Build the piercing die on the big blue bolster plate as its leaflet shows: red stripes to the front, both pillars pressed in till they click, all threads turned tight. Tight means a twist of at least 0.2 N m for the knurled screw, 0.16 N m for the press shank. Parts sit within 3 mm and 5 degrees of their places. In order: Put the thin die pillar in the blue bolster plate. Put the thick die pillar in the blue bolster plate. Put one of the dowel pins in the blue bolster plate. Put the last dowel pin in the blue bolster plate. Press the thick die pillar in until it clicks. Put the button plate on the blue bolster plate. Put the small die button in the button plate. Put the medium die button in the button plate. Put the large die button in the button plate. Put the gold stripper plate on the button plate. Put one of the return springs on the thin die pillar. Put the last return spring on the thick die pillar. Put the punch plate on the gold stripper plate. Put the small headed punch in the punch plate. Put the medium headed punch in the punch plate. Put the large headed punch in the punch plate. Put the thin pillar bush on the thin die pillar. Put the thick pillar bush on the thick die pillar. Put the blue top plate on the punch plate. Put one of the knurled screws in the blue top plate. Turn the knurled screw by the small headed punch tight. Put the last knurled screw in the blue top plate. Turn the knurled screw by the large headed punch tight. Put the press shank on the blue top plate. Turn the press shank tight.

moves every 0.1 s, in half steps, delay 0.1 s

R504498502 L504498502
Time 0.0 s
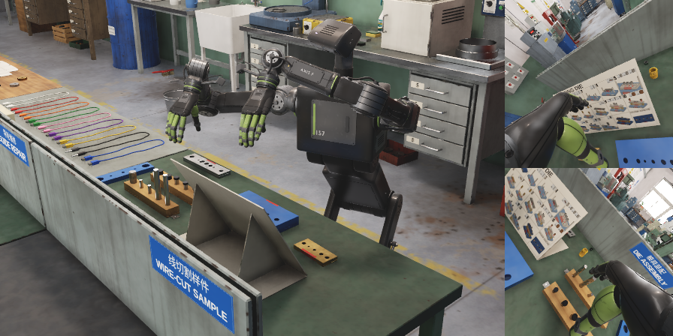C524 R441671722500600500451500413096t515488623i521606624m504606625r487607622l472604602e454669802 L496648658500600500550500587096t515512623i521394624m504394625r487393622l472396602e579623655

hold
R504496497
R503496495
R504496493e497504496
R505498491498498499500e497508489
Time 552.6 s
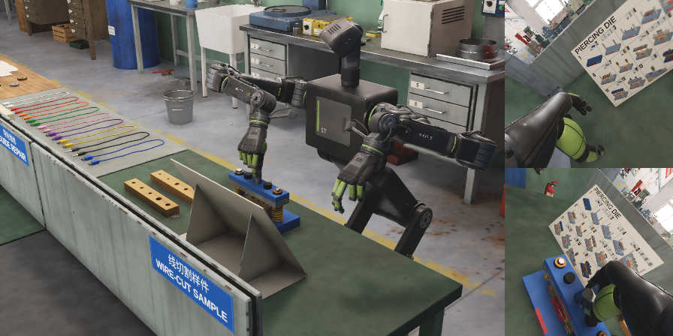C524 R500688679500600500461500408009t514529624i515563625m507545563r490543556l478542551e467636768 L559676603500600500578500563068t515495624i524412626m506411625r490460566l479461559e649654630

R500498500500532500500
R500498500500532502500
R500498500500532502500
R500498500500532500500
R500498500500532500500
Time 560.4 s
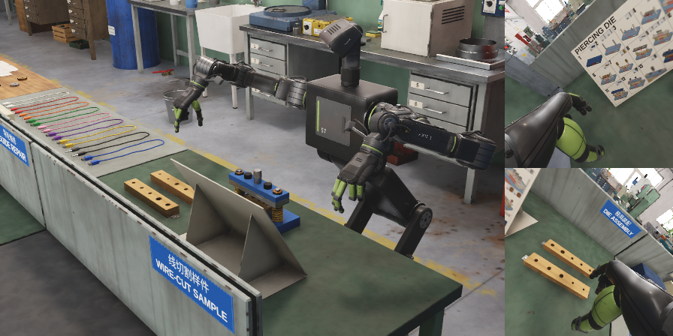C524 R438676756500600500421500439057t515498625i515595626m506544574r490540566l478539560e484653839 L559676603500600500578500563068t515495624i524412626m506411625r490460566l479461559e649655630

hold
hold
hold
hold
hold
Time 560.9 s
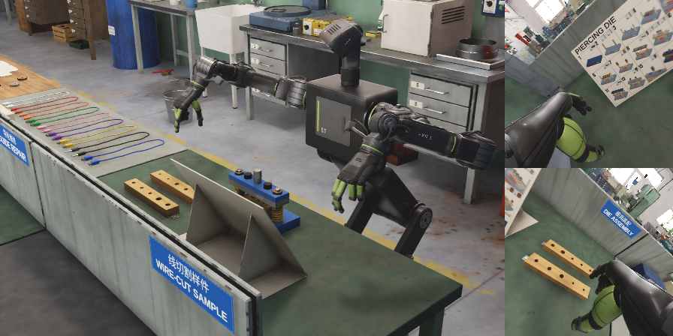C524 R438676756500600500421500439057t515498625i515595626m506544574r490540566l478539560e484652839 L559676603500600500578500563068t515495624i524412626m506411625r490460566l479461559e649655630

hold
hold
hold
hold
hold
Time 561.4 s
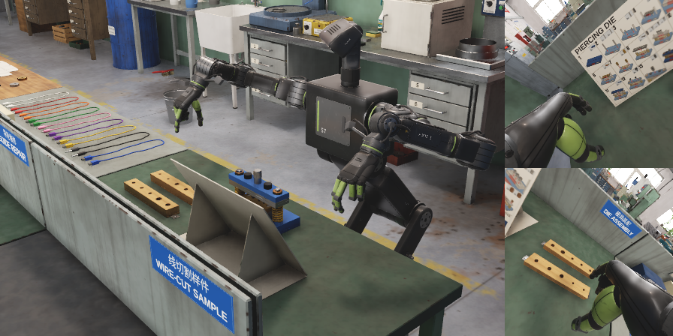C524 R438676756500600500421500439057t515498625i515595626m506544574r490540566l478539560e484652839 L559676603500600500578500563068t515495624i524412626m506411625r490460566l479461559e649655630

done
